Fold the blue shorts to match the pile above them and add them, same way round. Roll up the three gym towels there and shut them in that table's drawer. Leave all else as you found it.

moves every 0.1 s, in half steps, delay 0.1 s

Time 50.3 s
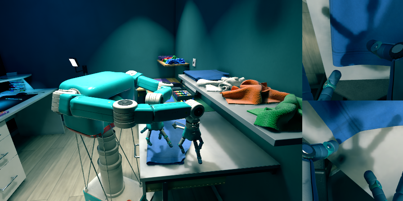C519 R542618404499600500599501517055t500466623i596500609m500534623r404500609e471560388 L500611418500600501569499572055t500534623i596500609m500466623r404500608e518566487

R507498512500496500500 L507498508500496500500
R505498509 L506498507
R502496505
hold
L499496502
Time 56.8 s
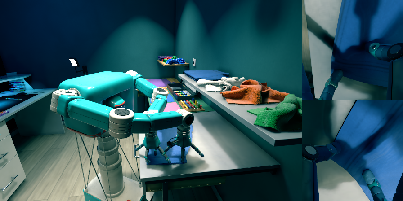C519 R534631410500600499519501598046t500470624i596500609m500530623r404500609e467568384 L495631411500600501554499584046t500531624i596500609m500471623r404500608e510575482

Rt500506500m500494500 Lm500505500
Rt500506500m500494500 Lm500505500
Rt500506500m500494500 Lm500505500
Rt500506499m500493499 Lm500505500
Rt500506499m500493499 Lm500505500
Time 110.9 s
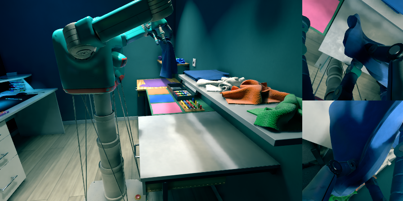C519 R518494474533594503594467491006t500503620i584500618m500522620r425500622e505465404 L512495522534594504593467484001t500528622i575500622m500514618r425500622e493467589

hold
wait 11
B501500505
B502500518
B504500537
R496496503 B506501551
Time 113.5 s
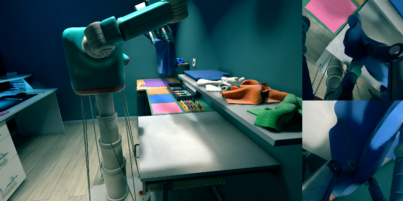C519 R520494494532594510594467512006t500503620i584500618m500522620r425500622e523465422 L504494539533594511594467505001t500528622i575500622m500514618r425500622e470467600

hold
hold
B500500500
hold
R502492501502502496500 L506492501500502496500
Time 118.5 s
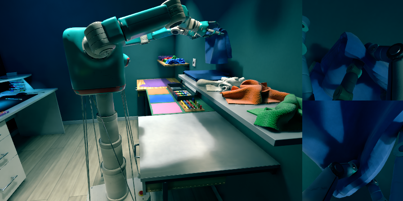C519 R600484504596528508529405485004t500505620i583500619m500523621r425500622e522469433 L595485551596527508528405484001t500529623i575500622m500515617r425500622e486484588

hold
hold
hold
hold
hold
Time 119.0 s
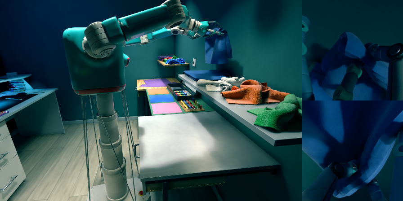C519 R600484504596528508529405485004t500505620i583500619m500523621r425500622e522469433 L596485551596527508528405484001t500529623i575500622m500515617r425500622e486484588

hold
hold
hold
hold
hold
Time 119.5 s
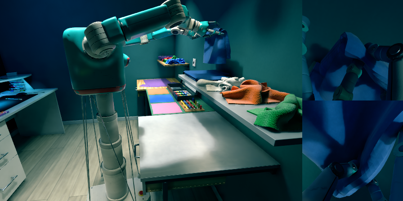C519 R600484504596528508529405485004t500505620i583500619m500523621r425500622e522469433 L596485551596527508528405484001t500529623i575500622m500515617r425500622e486484588

hold
hold
hold
hold
hold
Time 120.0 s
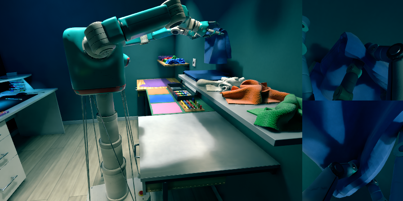C519 R600484504596528508529405485004t500505620i583500619m500523621r425500622e522469433 L596485551596527508528405484001t500529623i575500622m500515617r425500622e486484588

hold
hold
hold
hold
hold
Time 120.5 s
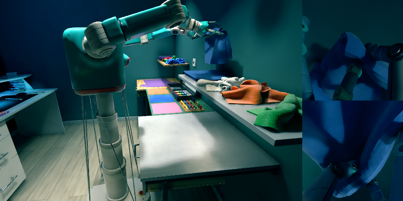C519 R600484505596528508529405485004t500505620i583500619m500523621r425500622e522469433 L596485551596527508528405484001t500529623i575500622m500515617r425500622e486484588

hold
hold
hold
hold
hold
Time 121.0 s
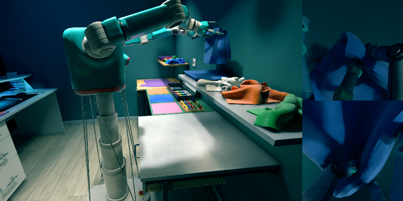C519 R600484505596528508529405485004t500505620i583500619m500523621r425500622e522469433 L596485551596527508528405484001t500529623i575500622m500515617r425500622e486484588

hold
hold
hold
hold
hold
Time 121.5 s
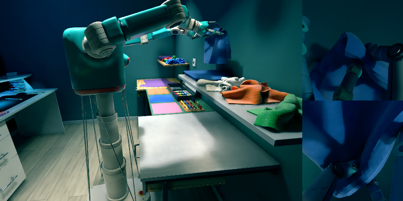C519 R600484505596528508529405485004t500505620i583500619m500523621r425500622e522469433 L596485551596527508528405484001t500529623i575500622m500515617r425500622e486484588

hold
hold
hold
hold
hold
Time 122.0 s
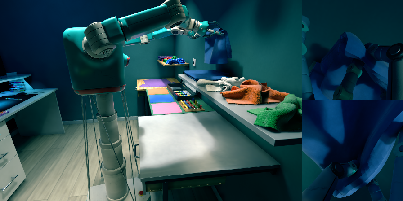C519 R600484505596528508529405485004t500505620i583500619m500523621r425500622e522469433 L596485551596527508528405484001t500529623i575500622m500515617r425500622e486484588

hold
hold
R513498500500500496500 L513498501499500497500
R528502502 L527502504500500496500
R534506503500500496500 L534504503500500496500
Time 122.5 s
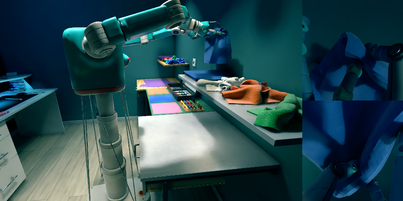C519 R602484505596526508527405485004t500505620i583500619m500523621r425500622e522469434 L598486551596526508527405485001t500529623i575500622m500515617r425500622e486484587

R532504502501500494500 L534504503500500496500
R530502501501500494500 L531502504501500494500
R530502501501500494500 L530502503501500494500
R530504503501498494500 L530506503501500494500
R530508503501498494500 L530508503
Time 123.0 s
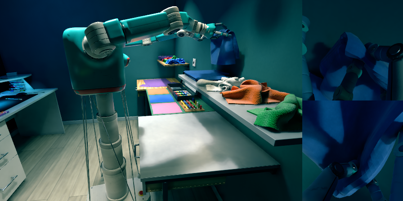C519 R612486506597522508523404484004t500505620i583500619m500523621r425500622e521475440 L608488552597522508523404485001t500529623i575500622m500515617r425500622e491487581

R527514499500500496500 L528514502500500496500
R524518500500500496500 L524516500500500496500
R523520502500500496500 L523520502500500496500
R522522501502500496500 L521520503500500496500
R511522501501500498500 L511522501
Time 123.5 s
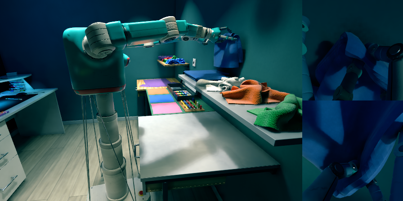C519 R620492506598518508520403485004t500506620i583500619m500523621r425500622e518483448 L616493553598519508520403484001t500529623i575500622m500515617r425500622e494490573

R498524499499500502500 L500526500500498504500
R490528498499500506500 L491528500499498506500
R486528496500500509500 L485528500498500508500e496502514
R481526498499500511500 L480526500499500511500
R477524498499500511500 L477522498499500511500
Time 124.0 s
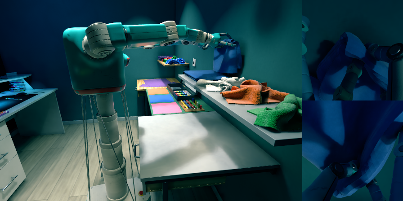C519 R620500506597523508524404485004t500506620i583500619m500523621r425500622e518487449 L615502553597524508525404485001t500529623i575500622m500515617r425500622e495493572

R475522497499500513500e510490478 L472522498499500513500
R473520496499500513500e510486483 L472522498499500513500
R473520496499500513500 L472522498499500513500
R473522496499500513500 L472522498499500513500
R473522496499500513500 L472520498499500513500
